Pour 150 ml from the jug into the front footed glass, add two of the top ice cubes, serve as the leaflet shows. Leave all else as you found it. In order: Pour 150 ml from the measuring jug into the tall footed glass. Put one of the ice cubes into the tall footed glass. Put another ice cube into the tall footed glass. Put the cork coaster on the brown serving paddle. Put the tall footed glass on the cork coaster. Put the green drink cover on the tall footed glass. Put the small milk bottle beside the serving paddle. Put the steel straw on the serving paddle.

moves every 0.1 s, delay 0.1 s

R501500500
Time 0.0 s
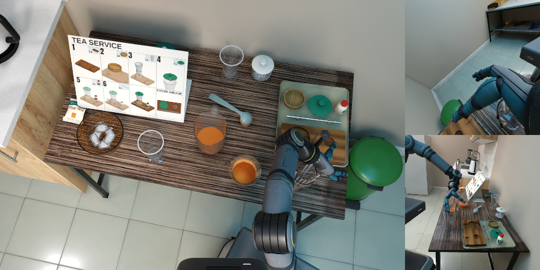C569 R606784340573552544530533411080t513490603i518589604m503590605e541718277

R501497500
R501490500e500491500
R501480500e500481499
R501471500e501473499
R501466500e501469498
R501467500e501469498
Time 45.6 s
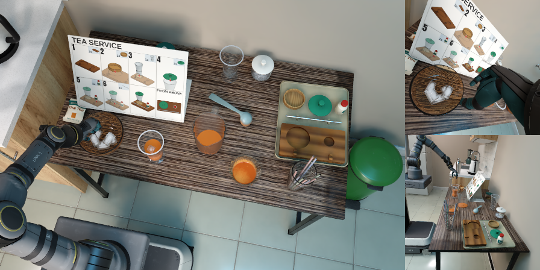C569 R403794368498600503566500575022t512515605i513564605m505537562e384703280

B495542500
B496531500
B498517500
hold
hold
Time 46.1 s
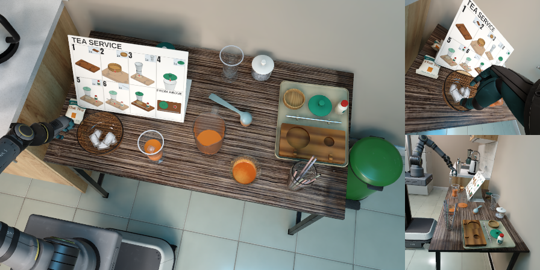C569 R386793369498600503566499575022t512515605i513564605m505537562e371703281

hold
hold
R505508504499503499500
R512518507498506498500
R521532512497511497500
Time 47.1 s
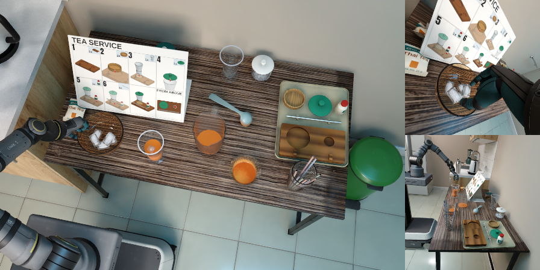C569 R396811375503600496579500561022t512515605i513564605m505537562e363718298

R509524504
R505513502500503500500
hold
hold
hold
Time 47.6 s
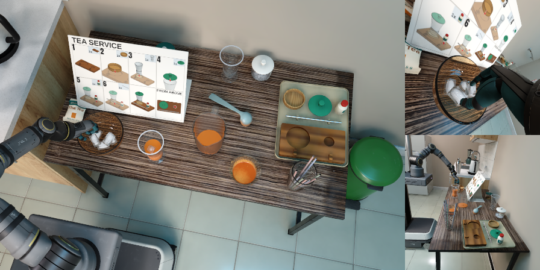C569 R399819376504600494583500555022t512515605i513564605m505537562e363723302

hold
hold
R501507499
R501515499
R501520499
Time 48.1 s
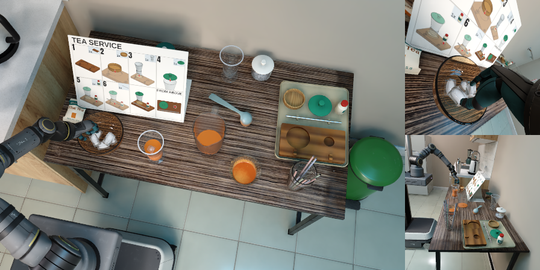C569 R399819376504600494583500555022t512515605i513564605m505537562e362724302

R501521499
R501519499
R501518499
R501517499
R501516499
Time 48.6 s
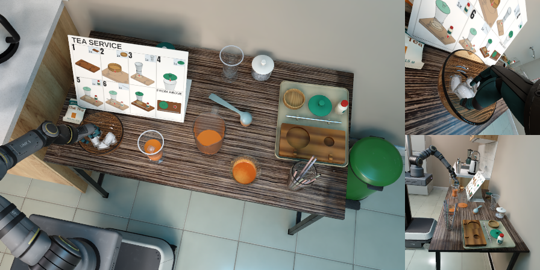C569 R399827376504600494583500555022t512515605i513564605m505537562e361729304

R501515499
R501514499
R501510500
hold
hold
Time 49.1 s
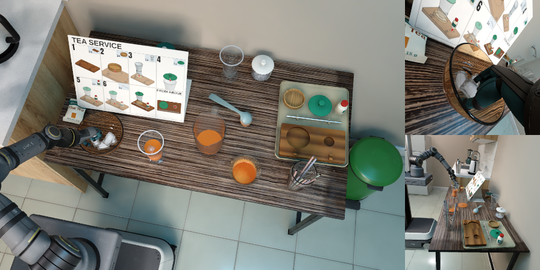C569 R399832375504600494583500555022t512515605i513564605m505537562e360732306

Rm500500501
hold
Rm500500502
hold
R501503499
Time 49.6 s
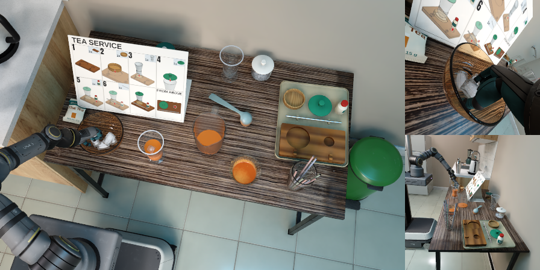C569 R399832375504600495583499555022t512515605i513564605m505536561e360732306

Rt500503500i500497500
Rt500506500i500495500m500500501
hold
Rt500505500i500495500
R501503500t500505500i500495500
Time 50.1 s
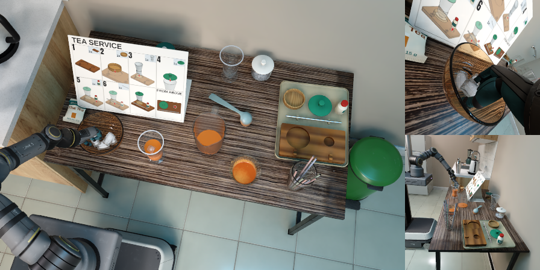C569 R399832375504600495583499555015t513520605i513560605m505536561e360732306

Rt500505500i499500500
Rt500503499i500496499
Rt501512496i502487496m500501500
Rt502520493i504478493m500500498
Rt502523491i504476491m500500498
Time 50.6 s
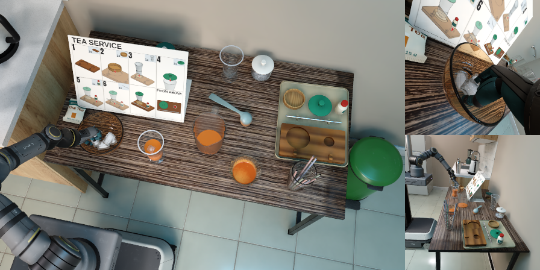C569 R399832375504600495583499555011t513523604i513557605m505536560e360733306

Rt502523491m500500498
Rt502523491i501481492m500501498
Rt502522492m500500499
Ri501484493
hold
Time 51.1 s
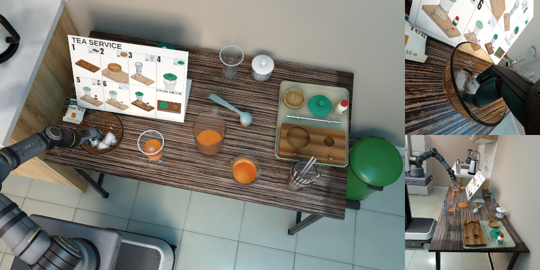C569 R399833375504600494583500555005t516526603i513549603m505539551e360733306

Rt499520492i503487494m500499502
hold
R501500500
R501493500
R501485500
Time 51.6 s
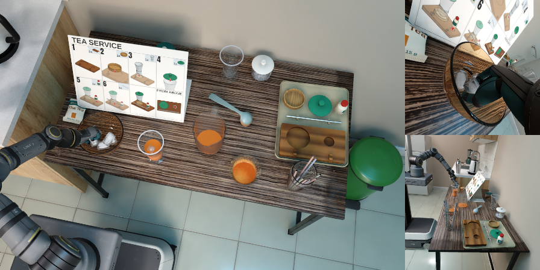C569 R399833375504600494583500555004t516527603i516549604m505539551e360732306

R503476499
R506470498
R514465497500501501500
R524461495501502501500
R536457492501504501500
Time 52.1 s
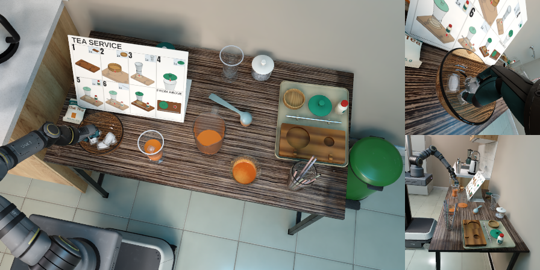C569 R401823375504600495584500555004t516527603i516549604m505538551e363724303

R547454489502505501500
R555455486502505501500
R560457484502506502500
R563460483502506502500t497519493i500486494
R565463483502507502500
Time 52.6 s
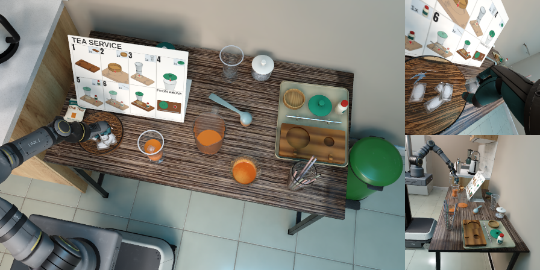C569 R419807370502600497587500550004t516527603i516549604m505538551e373711299

R567467484503509501500
R568473486503510501500
R566481488503511501500
R562490490503511501500
R551496492502509501500
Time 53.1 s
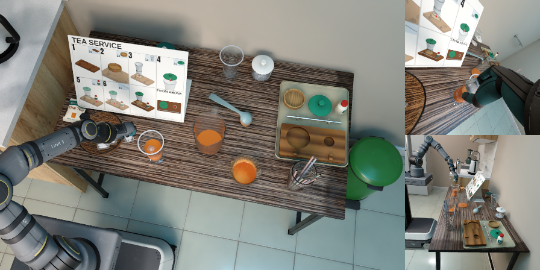C569 R443796365499600501592500539004t516527603i513549604m505538551e385704299

R539501494502507501500
R524501497
R513501498501503500500
hold
hold
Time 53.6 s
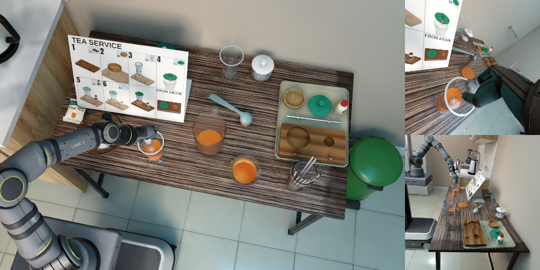C569 R455796363498600503595501532004t516527603i513549604m505538551e390705302

hold
Rt496519493
hold
R501500500
hold
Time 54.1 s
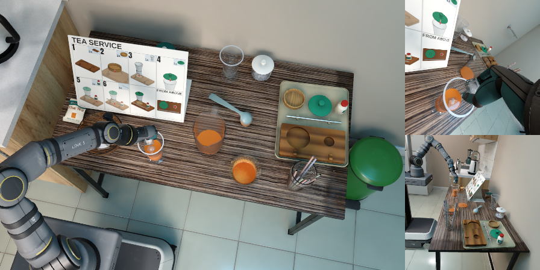C569 R456796363499600503595500531004t514527603i513549604m505538551e390705302

hold
R501507501
R501514501
R501520501
R501521501
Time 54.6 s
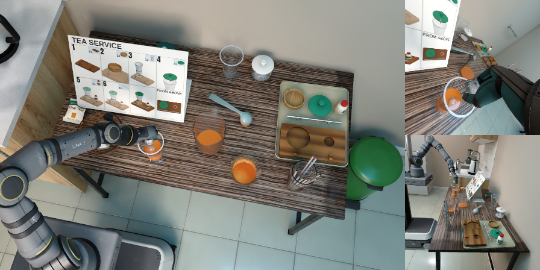C569 R456798363499600503595500532004t514527603i513549604m505538550e390706304

R501521500
R500519500t498515495i502489496m500500502
Rt499505499i501496499m500500501
Rt500499500i500501500
R501503500t500499500i500501500
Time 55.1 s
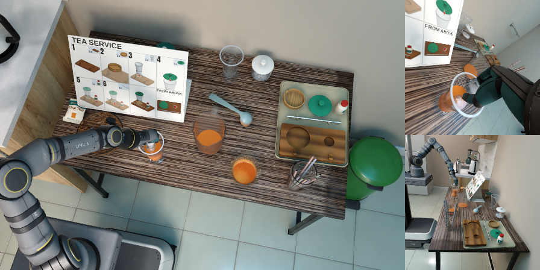C569 R456805363499600503595500531006t514526604i514550604m505539551e389709307

Rt500499500i500502500
Rt500499500i500502500
Rt500494500i500507500m500499502
Rt499492500i499510500m500499504
Ri499509501m500498508
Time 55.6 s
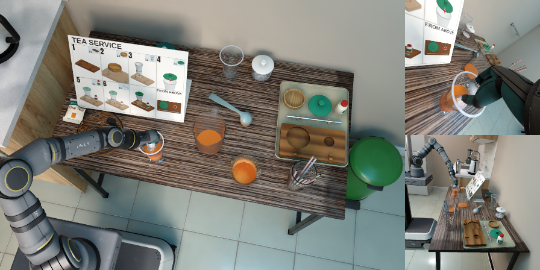C569 R456805363499600503595500531013t514521604i513556604m505538552e389709307

Ri499505501m500499507
Rt499499501m500499506
Rm500500504
hold
hold
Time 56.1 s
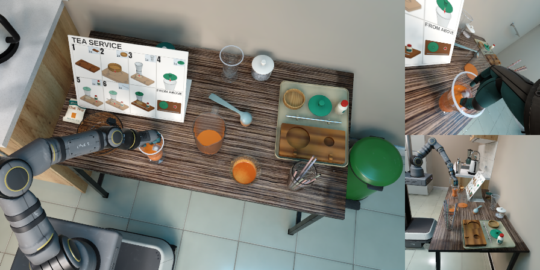C569 R456805363499600503595500531021t513516605i512563605m505536561e389709307

hold
hold
hold
hold
hold
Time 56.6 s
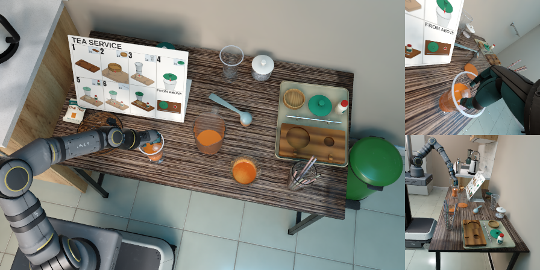C569 R456805363499600503595500531021t513516605i512563605m505536562e389709307

hold
hold
R500491500
R500482501500499500500
R498472507500498500500
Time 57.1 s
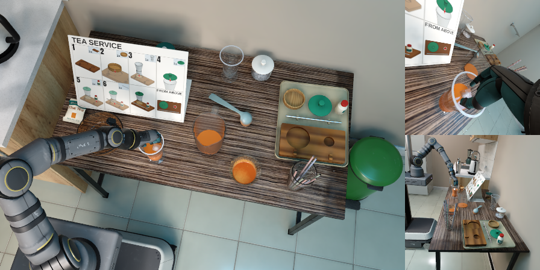C569 R456804363499600503595500531021t513516605i512563605m505536562e389708306

R496468514500496500500
R492472525500494500500
R489479534501492500500
R488488534501493500500
R490494529501494501500
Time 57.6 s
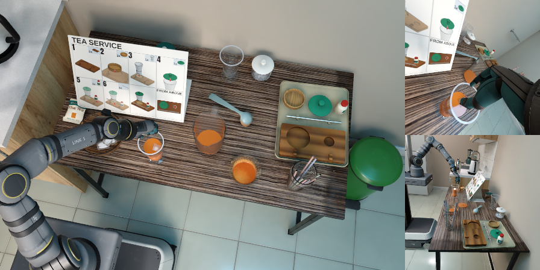C569 R453795370499600504593500537021t513516605i512563605m505536562e391706304

R494498519
hold
R499500505
R500499502500499500500
hold
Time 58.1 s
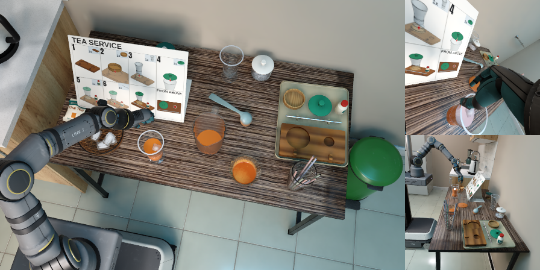C569 R451794377498600504591500541021t513516605i512563605m505536562e391707306

hold
hold
Rt500494501i500508500m500501505
Rt500479500i501522497m499511521
Rt498465493i501538490m497540534
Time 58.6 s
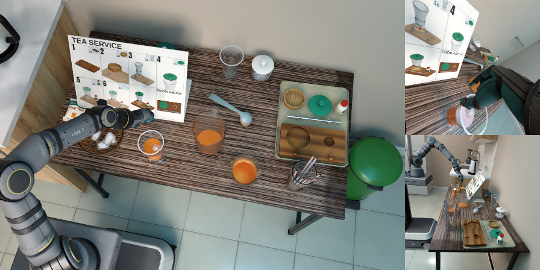C569 R451794377498600504591500542026t512513605i512567605m505536565e391707306

Rt500463487i505536487m498566525
Rt499472485i503523489m499564507
Rt501484488i504513492
hold
Rt501497497
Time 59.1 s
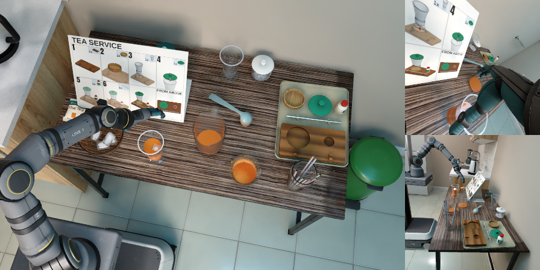C569 R451794377498600504591500542080t512471591i517608592m503608592e391707306

hold
B501497500
Ri500500499 B502490500
B503482500
B504475500
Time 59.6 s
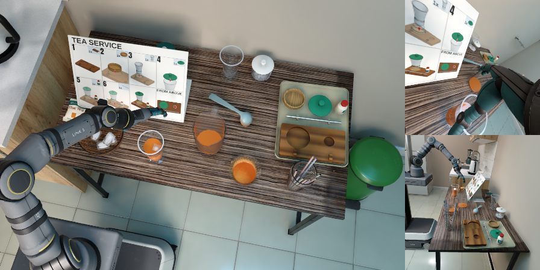C569 R453794377498600504591500542080t513469589i518610590m503610591e395707305

B505468500
B506460500
B507453499
B509448499
B510443500
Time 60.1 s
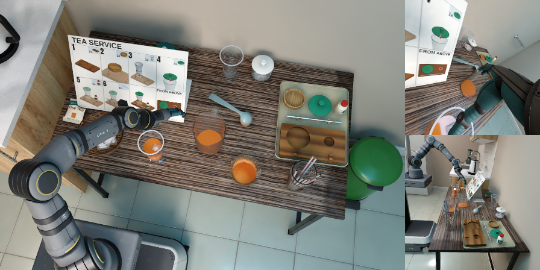C569 R473794376498600504591500542080t513469589i518610589m503610591e416707305

B510437500
B510432500
B511429499
B512427500
B513425500
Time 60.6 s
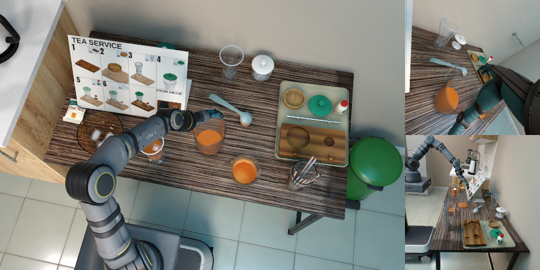C569 R506794374498600504591500542080t513469589i518610589m503610591e450707303

B513423500
B513422499
B512422499
B512423499
B512425500
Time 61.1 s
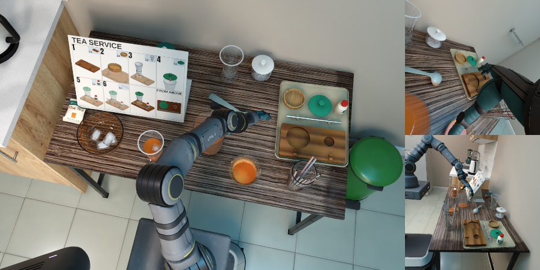C569 R545794373498600504591500541080t513469589i518610589m503610591e489707301

R500500500 B512428500
B512431500
B511435499
B510440499
B509445500
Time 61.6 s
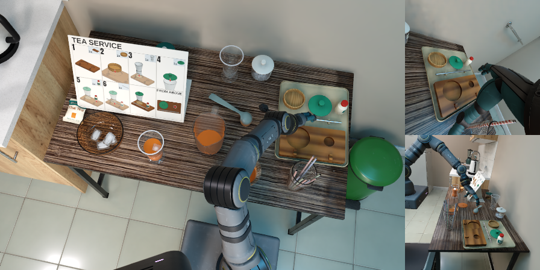C569 R581794371498600504591500541080t513469589i518610589m503610591e523707300

B508450500
B507457500
B506464500
B505471500
B503478500
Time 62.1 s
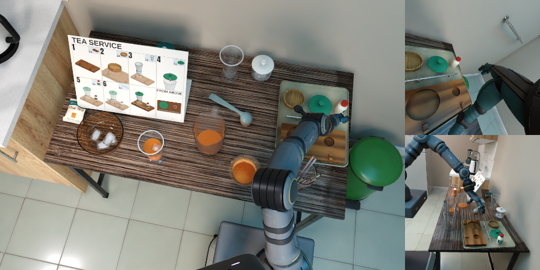C569 R603794370498600504591500541080t513469589i518610589m503610591e544707299

B502486500
B501493500
hold
hold
hold
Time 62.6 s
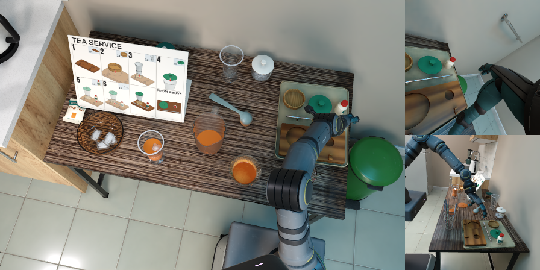C569 R608794370498600504591500541080t513469589i518610589m503610591e548707299

hold
R497503508500499500500t500502502i500498502m500498502
R494507517501497500500t500507506i500492506m500493506
R488514531501495501500t500511509i500489509m500489509
R484519541502492501500t500510508i500489509m500489509
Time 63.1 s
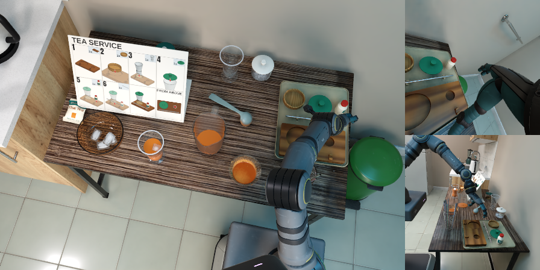C569 R607795372498600504590500543080t513473593i518606593m503606594e548709301

R482523550503490502500t500507505i500493505m500495504
R480526556504488502500t500504502i500495503m500495503
R479528560505486503500t500502501m500499500
R479530561506485504500t500499499i500494503m500496502
R479533560507484505500t500495497i500499501m500499501
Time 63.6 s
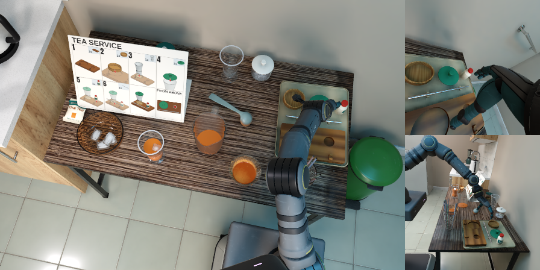C569 R600804392495600507584500555080t513482600i518596600m503597601e552720312

R481535558507483505500t500501500
R482536552507484505500t500506502i500497500m500498500
R485535545506485505500t500515506i500491503m500495501
R488530534505488504500t500501501i500502499m501500500
R492523525504491504500t500502500i500499500m500499500
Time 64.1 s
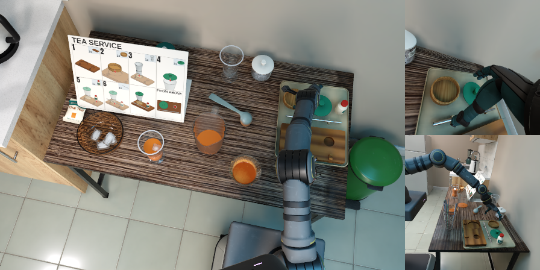C569 R593817412487598512571501571080t513488602i518589603m503593602e562736320

R495514515t500495498i500506498m500503500
R498507508m500502500
R499503503
hold
hold
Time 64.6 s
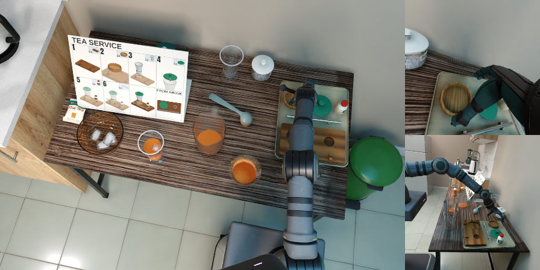C569 R591822418484598514567500575080t513484600i518595601m503596602e565741322

Rt500499500
hold
hold
hold
R499509501
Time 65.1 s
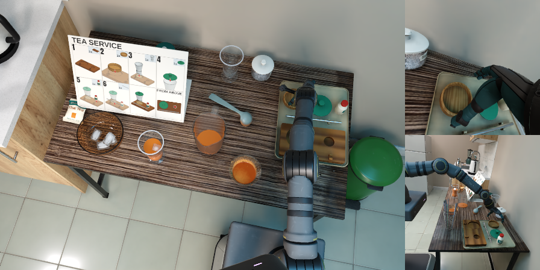C569 R591822418484598514566500575080t513483600i518595601m503596602e565741322

R498518502
R497526503
R496527504
R496525503
R496522503
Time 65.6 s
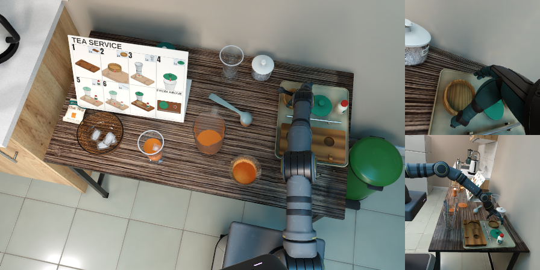C569 R590829418484598514567501575080t513483600i518595601m503596602e565748323

R498516502
hold
hold
Rt500504502i500496502m500496502
Rt500506503i500493503m500494503
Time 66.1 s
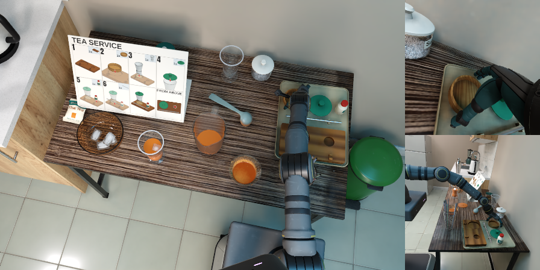C569 R589834419484598514566500575080t513483600i518595601m503596602e565753323

Rt500506503m500494502
Rt500506502i500495502m500494501
Rt500505502m500495501
Rt500504501m500495500
Ri500496501m500495500
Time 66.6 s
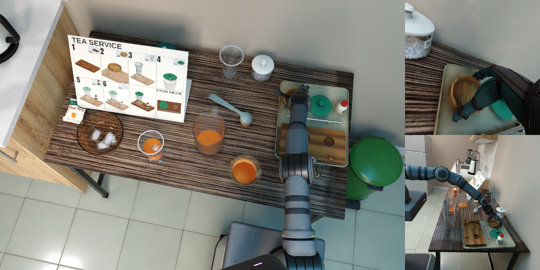C569 R589834419484598514566500575080t513491604i518588604m504587605e565753323

Rt500497499i500492501m500499500
Rm500501500
Rt500509502i500498501m500498500
Rt501519504i500497501m500496500
Rt501525504i500492502m500493501
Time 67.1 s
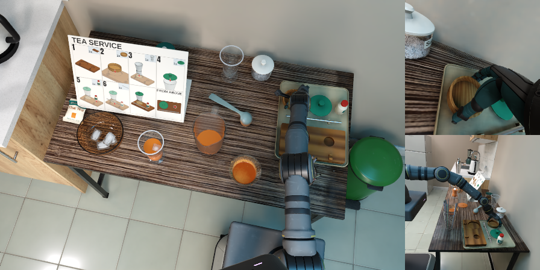C569 R589834419484598514566500575080t512491604i518584605m504585605e565753323

Rt501521503i499488502
Rt500519502m500492500
Rt500518502i499487502m500492500
hold
hold
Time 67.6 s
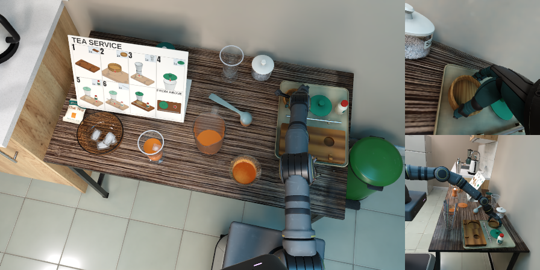C569 R589834419484598514566500575078t513494604i517585605m503585605e565753323

R501490498500501500500
R502482495500503500500
R506477490500508500500
R510478483500514500500
R516481475500520500500
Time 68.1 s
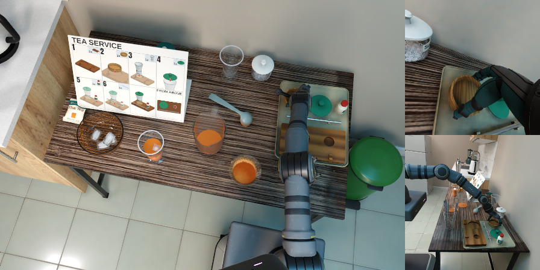C569 R590830418484598515569500572078t513494604i517585605m503585605e562746323

R519483468500524500500
R522484463500526500500
R524485459500527500500
R525487455500528499500
R526489453499528499500
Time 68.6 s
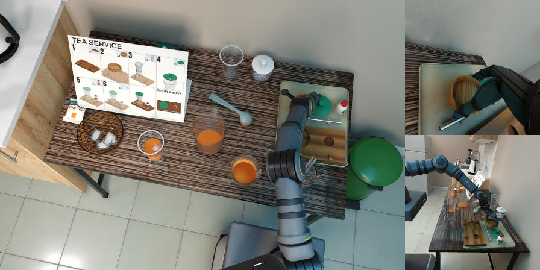C569 R597824405489597519588501548078t513494604i517585605m503585605e552737320

R525492450499528500500
R523494448499528500500
R518499449499526500500
R511502452499524500500
R504506462499520500500
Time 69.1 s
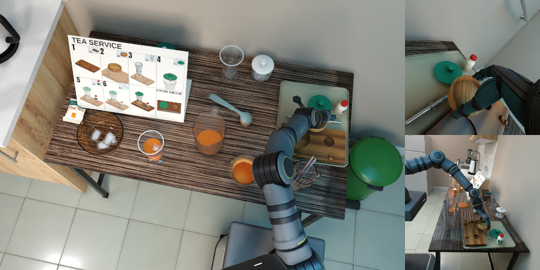C569 R605821387496598521599501514078t513494604i517585605m503585605e543733316

R499506472499515500500
R497505483500510500500
Rt499519502i500488502
hold
hold
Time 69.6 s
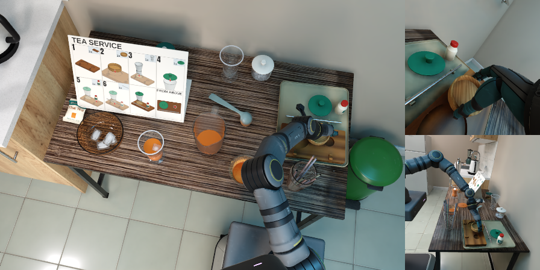C569 R605823378500598522600501498078t512494604i518585605m503585605e538734315

hold
R501500500
hold
hold
hold
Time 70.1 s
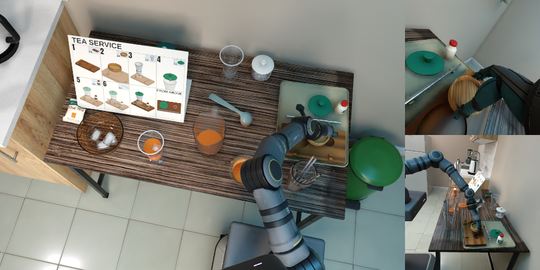C569 R605823378500598522600501497078t512494604i518584605m503585605e538734315

R491502500497500500500
R481503499493500500500
R469505499489500499500
R463506499487500499500
R463507499488500499500
